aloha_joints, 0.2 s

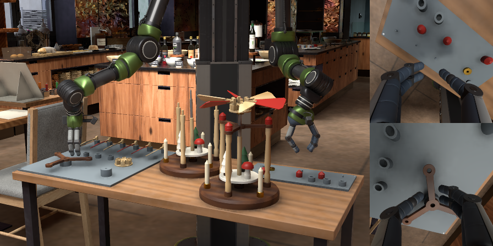R joints 52 18 55 -28 -95 -51, 313 -590 56, 7 0 -100, 100 3 7, 29, tips 0 -24 146, 12 22 147, -12 22 146. L joints 10 -3 87 33 -90 80, 432 236 88, -1 12 -99, 2 -99 -12, 29, tips 0 24 146, 12 -23 147, -12 -23 147. Torso joints 835. Base. Camera 2119 -200 539, -98 1 -21, 1 100 -1
[0.168, -0.050, 1.513, 0.572, -1.563, 1.392, 0.23, 0.000, 0.024, 0.146, 0.012, -0.023, 0.147, -0.012, -0.023, 0.147, 0.911, 0.307, 0.961, -0.493, -1.656, -0.885, 0.23, 0.000, -0.024, 0.146, 0.012, 0.022, 0.147, -0.012, 0.022, 0.146, 0.835, 0.000, 0.000, 0.000]

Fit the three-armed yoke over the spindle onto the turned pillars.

[0.167, -0.050, 1.514, 0.572, -1.562, 1.392, 0.23, 0.000, 0.024, 0.146, 0.012, -0.023, 0.147, -0.012, -0.022, 0.147, 0.911, 0.331, 0.889, -0.491, -1.615, -0.859, 0.21, 0.000, -0.021, 0.145, 0.012, 0.020, 0.146, -0.012, 0.021, 0.146, 0.835, 0.000, 0.000, 0.001]
